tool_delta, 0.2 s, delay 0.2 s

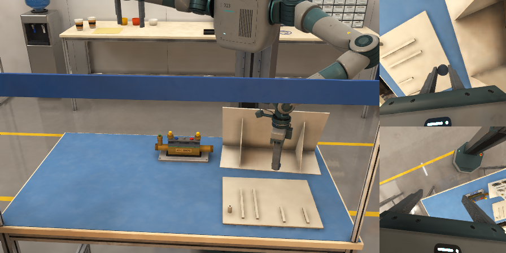R -281 370 1817, 0 100 0, 83 0 -55, 128. L 333 792 1244, 0 100 0, 36 0 93, 34. Base. Camera 889, 0 45 89, 100 0 0

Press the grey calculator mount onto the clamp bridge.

R500500500 L615470490500500492491 B500500500
